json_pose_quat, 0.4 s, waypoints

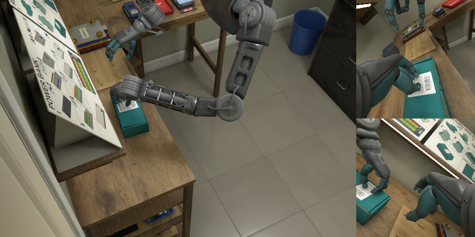R 477 -44 975, 43 3 -90, 90 8 43, 70, tips 15 4 124, 24 89 126, 6 89 126, -10 41 66. L 522 111 874, -2 -1 -100, -22 98 0, 17, tips 16 -34 123, 21 -65 124, 4 -67 123, -13 -68 121. Base. Camera 772 1122 2110, -26 -54 -80, -90 43 0
{"right": {"position": [0.477, -0.044, 0.975], "rotation": [0.149, 0.657, 0.721, 0.160], "gripper": 0.070, "thumb": [0.015, 0.004, 0.124], "index": [0.024, 0.089, 0.126], "middle": [0.006, 0.089, 0.126], "ring": [-0.010, 0.041, 0.066]}, "left": {"position": [0.522, 0.111, 0.874], "rotation": [0.011, 0.111, -0.994, 0.001], "gripper": 0.017, "thumb": [0.016, -0.034, 0.123], "index": [0.021, -0.065, 0.124], "middle": [0.004, -0.067, 0.123], "ring": [-0.013, -0.068, 0.121]}, "base": [0.000, 0.000, 0.000]}

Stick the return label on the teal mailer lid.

{"right": {"ring": [-0.010, 0.041, 0.065]}, "left": {"position": [0.512, 0.116, 0.882], "rotation": [0.014, 0.112, -0.994, -0.004], "gripper": 0.026, "thumb": [0.015, -0.026, 0.124], "index": [0.021, -0.067, 0.125], "middle": [0.003, -0.068, 0.125]}}
